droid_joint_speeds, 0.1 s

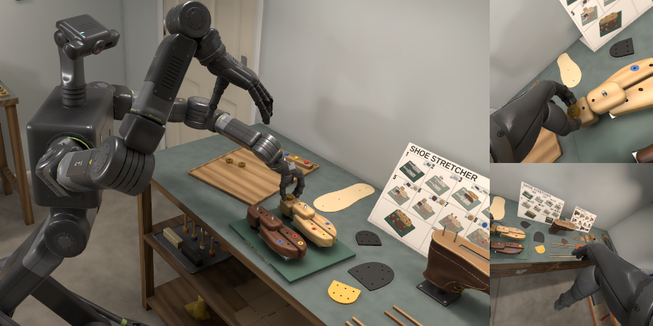R joints 128 48 -64 82 -94 115 -147, 423 -308 578, 0 0 -100, 100 0 0, 96, tips 15 -12 123, 21 106 124, 4 106 125, -13 107 122, -28 104 102. L joints 79 20 -83 70 40 -84 86, 636 142 102, 1 0 -100, -83 -56 -1, 33, tips 15 -22 124, 24 -71 126, 7 -71 125, -10 -41 66, -21 -39 59. Torso joints 303. Base. Camera 364 -1353 1022, 7 88 -47, 100 -5 6

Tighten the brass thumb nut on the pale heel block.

[0.00, 0.00, 0.00, 0.00, 0.00, 0.00, 0.00, 0.00, 0.000, 0.000, 0.000, 0.000, 0.000, 0.000, 0.000, 0.000, 0.000, 0.000, 0.000, 0.000, 0.000, 0.000, 0.000, 0.01, -0.02, 0.01, -0.05, 0.03, -0.02, -0.03, 0.66, 0.000, 0.000, 0.000, 0.000, 0.000, 0.000, 0.000, 0.000, 0.000, 0.000, 0.000, 0.000, 0.000, 0.000, 0.000, 0.000, 0.000, 0.000, 0.00]
